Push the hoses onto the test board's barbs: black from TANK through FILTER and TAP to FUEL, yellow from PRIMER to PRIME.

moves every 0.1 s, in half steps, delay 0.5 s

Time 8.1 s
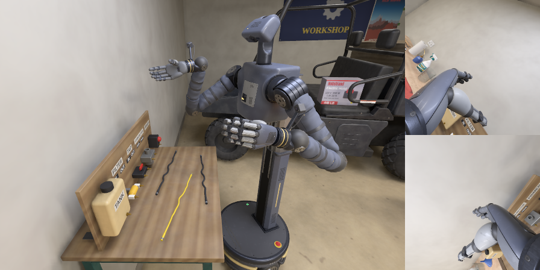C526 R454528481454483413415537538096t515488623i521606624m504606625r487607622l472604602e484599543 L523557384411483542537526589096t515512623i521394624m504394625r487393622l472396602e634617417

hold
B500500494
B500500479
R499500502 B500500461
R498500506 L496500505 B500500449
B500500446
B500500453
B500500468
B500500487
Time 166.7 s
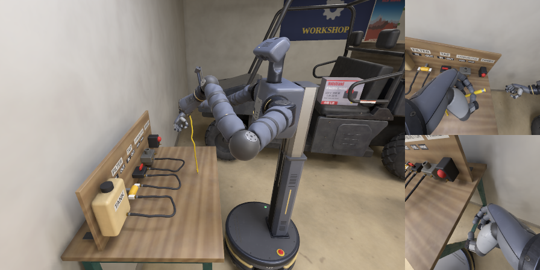C526 R465646564545564438412542479010t517529607i517565608m507544574r490540566l479539560e543614614 L483577482501567575594474522000t518464606i519449609m507455562r490457556l478458550e530575383

L497522556538464473500t502479486i505521483m500500499r499499499
L497538556538462475500t502483489i504518486m500499498r499499498l500499499
L497548546529466479500t501486492i503515490m500499499e485554536
L498554532515474485500r500500499e485604564
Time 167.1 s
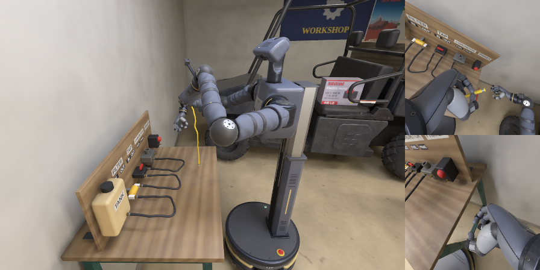C526 R465646564545564438412542479010t517529607i517565608m507544574r490540566l479539560e543614614 L481571498499551586575443534000t518463606i519448609m507455562r490457556l478458550e517572398

L498558522507480487500m500501501r500500501l501501501e493648593
L494568517501480484500t502484490i504516487e507640595
L487592514490478480500t502481488i504518485m500501501e516606581
L480616510478480477500t503478486i505520483m500500501e517570557
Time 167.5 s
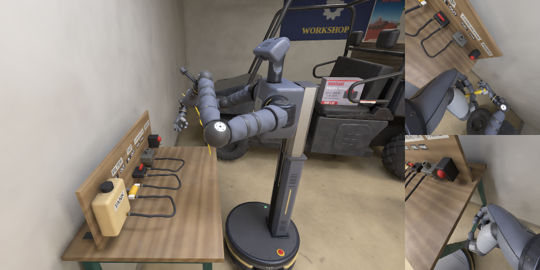C526 R465646564545564438412542479010t517529607i517565608m507544574r490540566l479539560e543614614 L479575511482526595551420532000t518463607i519449609m507455561r490456555l478458550e513579405

L470624506472484476500t503476483i506522480e511540537
L459622502468488475500t503478485i505521482e503516527
L447620501466492475500t503476483i506522480e496502528
L438618502468496477500t503474481i506524478
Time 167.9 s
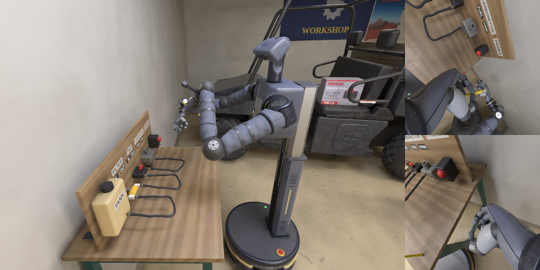C526 R465646564545564438412542479010t517529607i517565608m507544574r490540566l479539560e543614614 L478588517469522592536413533000t518464607i519449609m507455561r490456555l478458550e511605422

L434614503470496478500t504473479i507525476
L434604501471498480500
L438582502477498483500t504473479
L447558501484498489500
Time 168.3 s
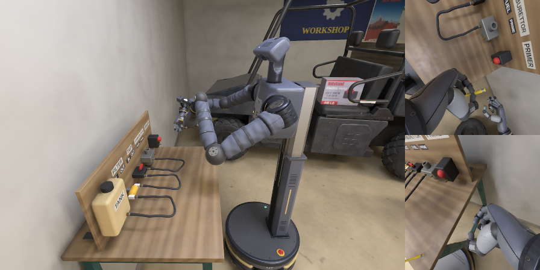C526 R465646564545564438412542479010t517529607i517565608m507544574r490540566l479539560e543614614 L471614518464545582515416553000t518464607i519449609m507455562r490456555l478458550e514615431

L461532500491500494500
L474512499496500499500t504473479
L484502499498500500500
L492498500t503477483i506523480m500500499
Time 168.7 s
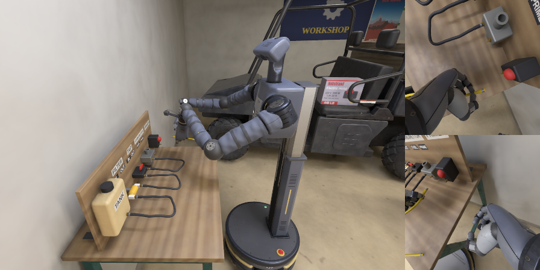C526 R465646564545564438412542479010t517529607i517565608m507544574r490540566l479539560e543614614 L458640518472568568500429571000t518463607i519449609m507455562r490456555l478458550e512614441

Lt503481487i505519484m500499498r500499498l500499499
Lt502485491i504516488
L500500500t501486492i503515489m500499500r500500499
Lm500501501r500500501l500501501
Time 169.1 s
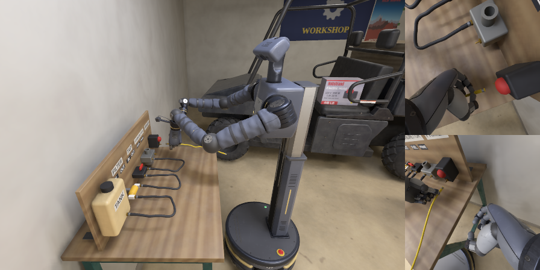C526 R465646564545564438412542479010t517529607i517565608m507544574r490540566l479539560e543614614 L449650518476575562496436577000t518463607i519448609m507455562r490456555l478458550e511611449

L500500500
Lm500501501r500500501
L498498500500498500500
L492498498500494498500l501500500
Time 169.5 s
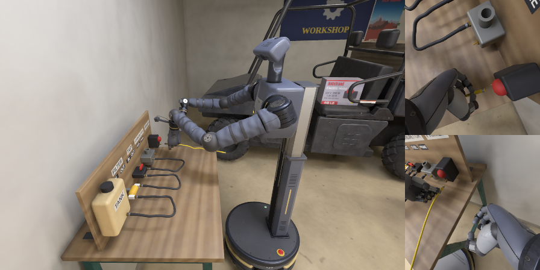C526 R465646564545564438412542479010t517529607i517565608m507544574r490540566l479539560e543614614 L448649518477575561496436577000t518464607i519449609m507454561r490456554l478457550e510610450

L488500498499492496500
L488500498499490494500
L488500498501492494500
L490498500500496498500
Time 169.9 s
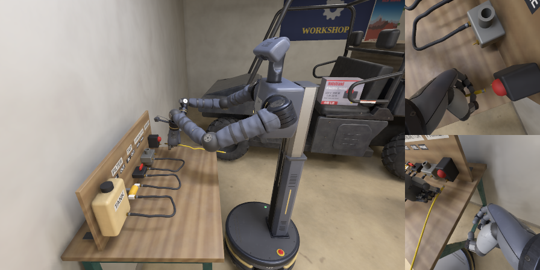C526 R465646564545564438412542479010t517529607i517565608m507544574r490540566l479539560e543614614 L448650518476575561496436577000t518464607i519449609m507455562r490456555l477458551e510610450

L492498498500498500500
L494500499
L492500500e496488501
L491500502e493484503
